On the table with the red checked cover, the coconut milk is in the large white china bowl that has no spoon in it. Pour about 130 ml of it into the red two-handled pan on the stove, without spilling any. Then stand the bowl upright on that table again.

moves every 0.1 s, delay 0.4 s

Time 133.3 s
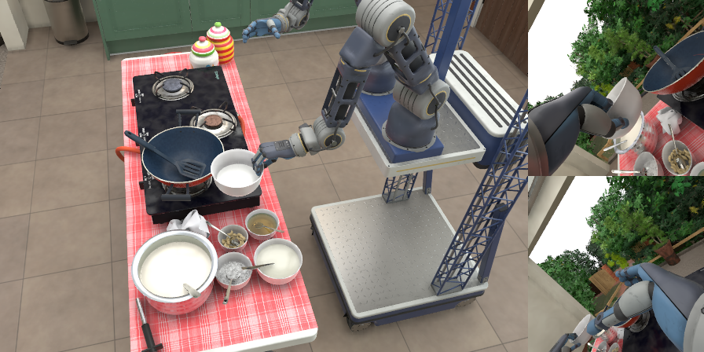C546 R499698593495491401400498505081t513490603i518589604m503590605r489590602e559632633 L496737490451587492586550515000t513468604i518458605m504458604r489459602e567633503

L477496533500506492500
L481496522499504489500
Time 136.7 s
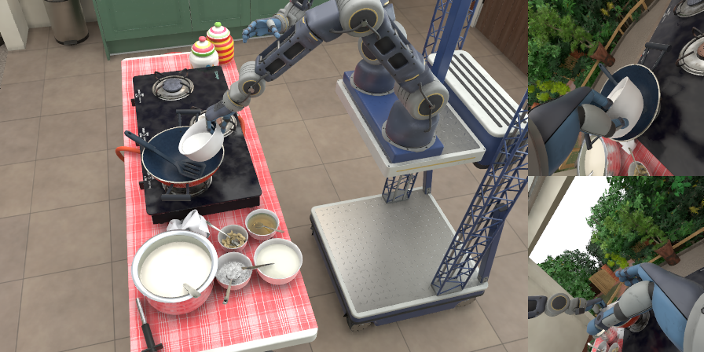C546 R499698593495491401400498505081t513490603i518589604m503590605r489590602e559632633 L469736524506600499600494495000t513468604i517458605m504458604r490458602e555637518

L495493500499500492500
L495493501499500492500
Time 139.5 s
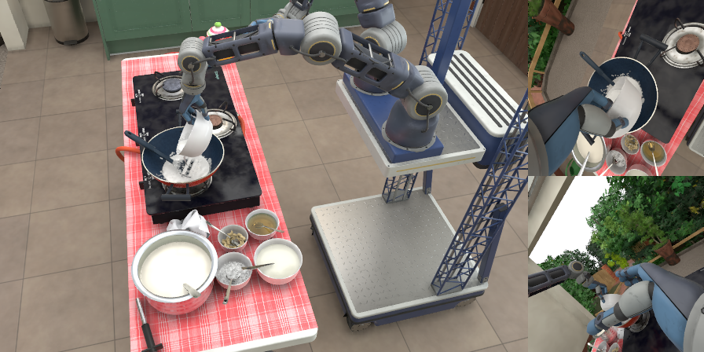C546 R499698593495491401400498505081t513490603i518589604m503590605r489590602e559632633 L459726524551586497586449495000t513467603i517458605m504458604r489458602e537656521

L514508499501500518500
L513507499501500518500
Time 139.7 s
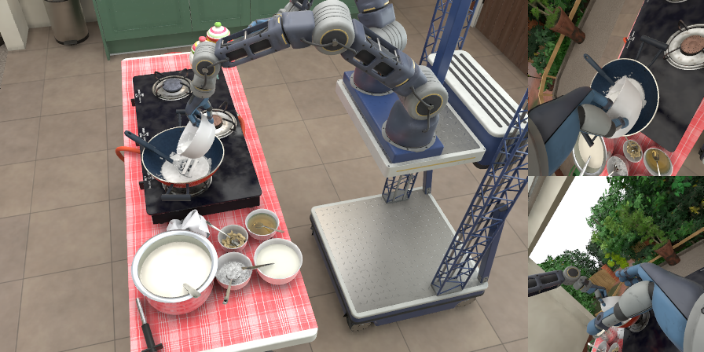C546 R499698593495491401400498505081t513490603i518589604m503590605r489590602e559632633 L462729524540592498591460495000t513467603i517458605m504458604r489458602e543648520

L513505500501500518500
L514503499501500518500
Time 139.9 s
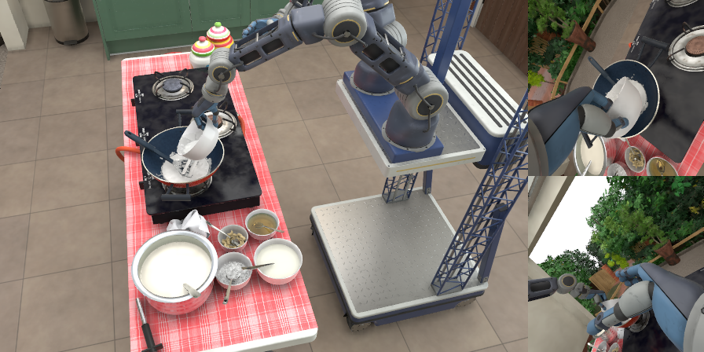C546 R499698593495491401400498505081t513490603i518589604m503590605r489590602e559632633 L465732524528596498596472495000t513467603i517458605m504458604r489458602e549642519

L514501499501500518500
L514501499501500518500
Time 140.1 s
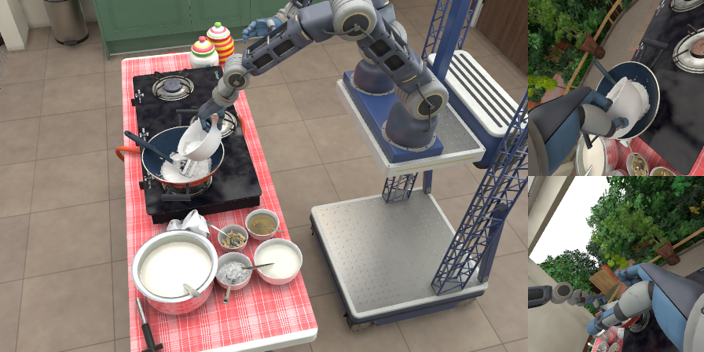C546 R499698593495491401400498505081t513490603i518589604m503590605r489590602e559632633 L467734524515599499599485494000t513467603i517458605m504458604r489458602e553638518

L512500500501500518500
L511499499501500518500
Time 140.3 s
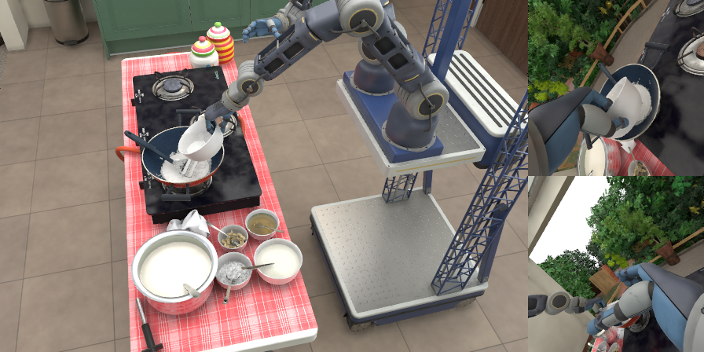C546 R499698593495491401400498505081t513490603i518589604m503590605r489590602e559632633 L469736523503600500600497495000t513468604i517458605m504458604r489458602e556636518

L510499499501500518500
L509499500501500518500
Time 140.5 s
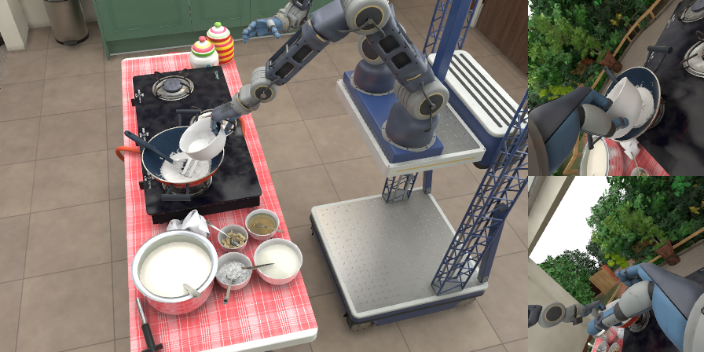C546 R499698593495491401400498505081t513490603i518589604m503590605r489590602e559632633 L472736523490599500599510495000t513468604i517458605m504458604r489458602e559634517

L506499500501500516500
L504499499501500512500
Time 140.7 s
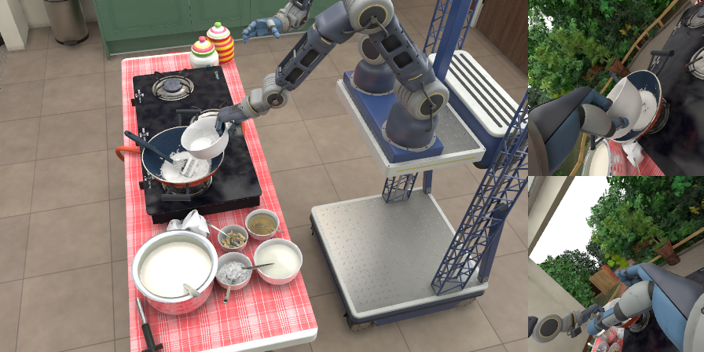C546 R499698593495491401400498505081t513490603i518589604m503590605r489590602e559632633 L474737523477597501597523495000t513468604i517458605m504458604r489459602e560633516

L503498499501500508500
hold
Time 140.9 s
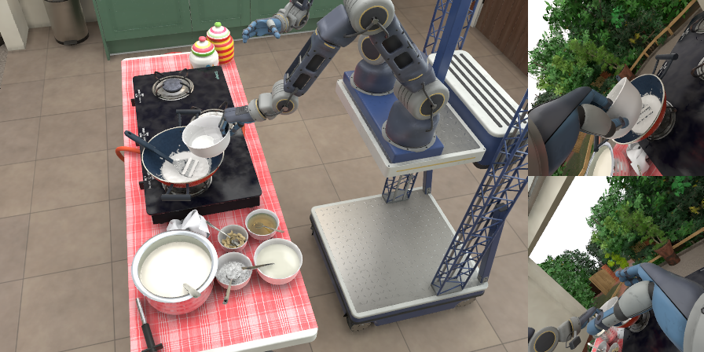C546 R499698593495491401400498505081t513490603i518589604m503590605r489590602e559632633 L476737523465594502594535495000t513468604i517458605m504458604r489459601e560634515

hold
hold
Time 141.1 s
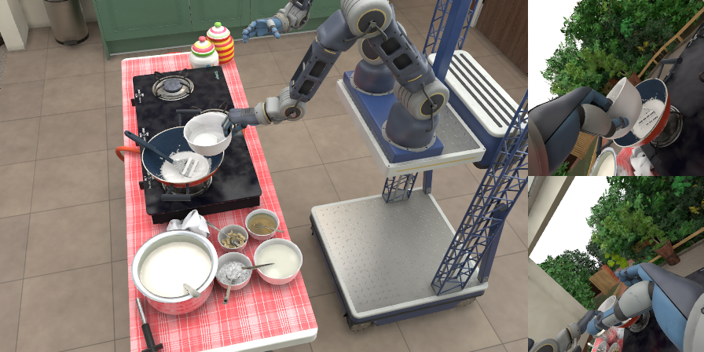C546 R499698593495491401400498505081t513490603i518589604m503590605r489590602e559632633 L477737523455589502589546495000t513468604i517458605m504458604r489459601e558635514

hold
Lt503468482
